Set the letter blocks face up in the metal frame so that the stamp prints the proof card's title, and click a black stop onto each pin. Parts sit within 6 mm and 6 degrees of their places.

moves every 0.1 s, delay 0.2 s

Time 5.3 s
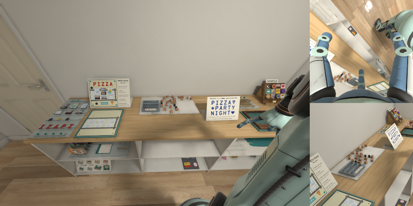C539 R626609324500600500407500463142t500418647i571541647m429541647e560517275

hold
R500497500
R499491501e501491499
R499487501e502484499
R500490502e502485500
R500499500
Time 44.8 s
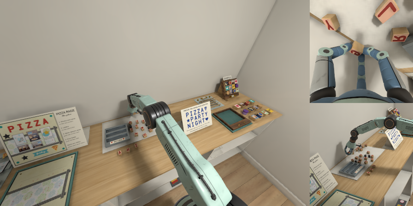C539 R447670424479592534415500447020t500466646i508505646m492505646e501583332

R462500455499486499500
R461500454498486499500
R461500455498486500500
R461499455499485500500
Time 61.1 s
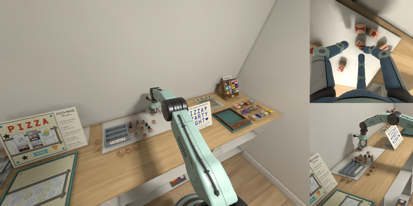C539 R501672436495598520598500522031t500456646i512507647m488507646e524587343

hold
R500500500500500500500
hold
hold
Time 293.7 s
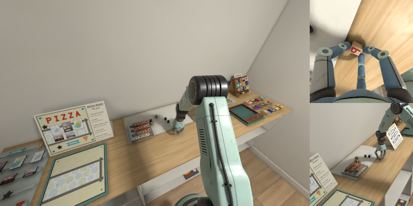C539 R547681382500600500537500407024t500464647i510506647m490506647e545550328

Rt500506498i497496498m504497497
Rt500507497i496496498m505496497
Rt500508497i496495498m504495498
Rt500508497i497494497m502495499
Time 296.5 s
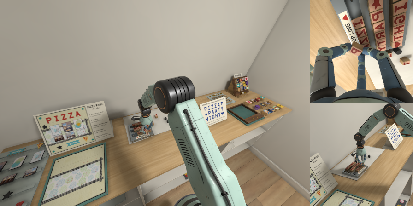C539 R481667379500600500530500595019t500465646i508505646m493505646e513550320

R464502498500462501500
R474502498500472500500
R483502499500481500500
R492500500500490501500
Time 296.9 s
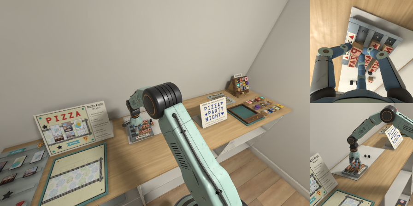C539 R465668378500600500474500596019t500465646i508505646m493505646e505555319

R497500500
hold
hold
hold
hold
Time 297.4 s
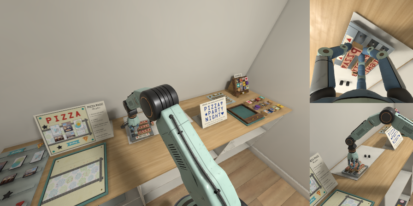C539 R463668378500600500465500594019t500465646i508505646m493505646e504556320

hold
R500501500501499499500
R499503500503497499500
R499505500503497499500
R500505500
R501505501
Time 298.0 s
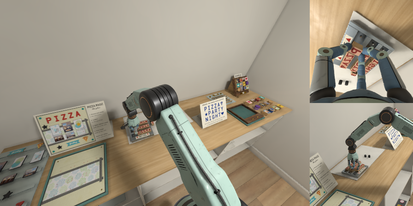C539 R463669378501600503463498593019t500465646i508505646m493505646e503556319

R501505500
R500505500
R500505500
R500505500
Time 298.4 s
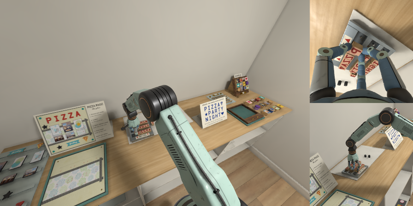C539 R463671378501600503462498593019t500465646i508505646m493505646e503557320

R500505500
R500505500
R500504500
R500504500
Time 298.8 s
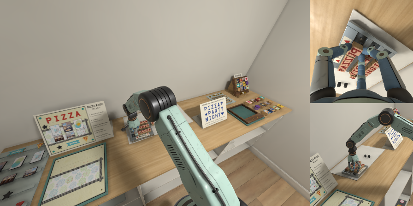C539 R463673378501600503462498593019t500465646i508505646m493505646e502558320

R501505500
R502505501
hold
hold
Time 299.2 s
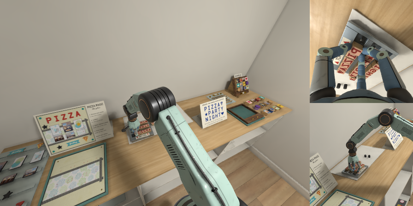C539 R463675379501600503462498593019t500465646i508505646m493505646e502559321

R500500500
hold
hold
Rt500488500i506503500m494503500
Rt500481499i509505499m491505499
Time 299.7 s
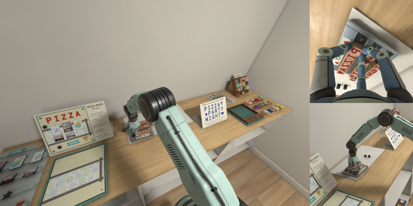C539 R464675379501600503462498593019t500465646i508505646m493505646e502559321

Rt500478498
Rt500496500i503502501m497502501
Rt500508501i498499501m501501503
Rt500511501i496498501m507498501
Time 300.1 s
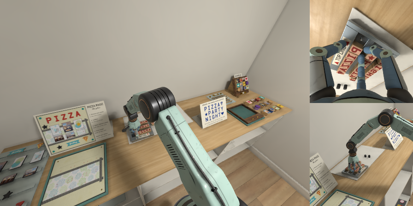C539 R464675379501600503462498593040t500448645i514508645m487507645e502559321

Rt500507500i496498500m510498500
Rm511498499
Rm501500500
Rm496501500
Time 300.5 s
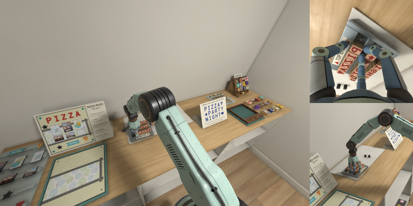C539 R464675379501600503462498593028t500457646i512507647m493506647e502559321

Rt500500501m494501500
Rm495501500
R500499500
R500494500i501500500
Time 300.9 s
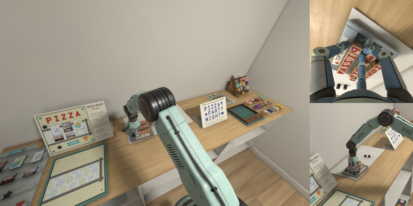C539 R464675379501600503462498593029t500457646i511507646m491506646e502559321

R502488501500501500500
R509488504500508500500m499500500
R517492508500516500500
R528495515500526501500
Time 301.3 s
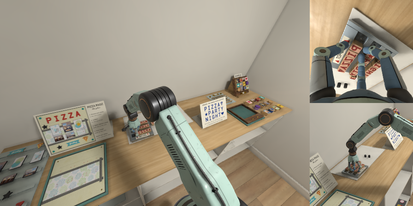C539 R464672379501600503464498593030t500457647i512507646m489507646e504557320

R538497520500535501500
R545499523500541501500
R549500525500545501500
R550500525500546501500
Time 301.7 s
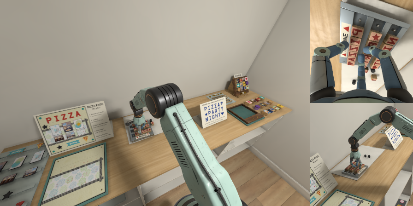C539 R478670386501600502507497600031t500457647i512507646m488507646e512555324

R551500525499546501500
R550500525499546501500
R549500525500546500500
R550500526500546500500
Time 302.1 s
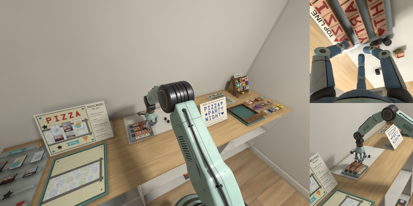C539 R499670396500600501568499573031t500457647i512507646m488507646e523557330

R548501524500544500500
R544503522500541500500
R539505520500536500500
R529506515500526500500
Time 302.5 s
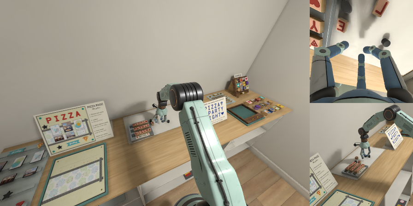C539 R520670407500600500599500514031t500457647i512507646m488507646e533562335

R518505509500517500500
R509503504500509500500
hold
hold
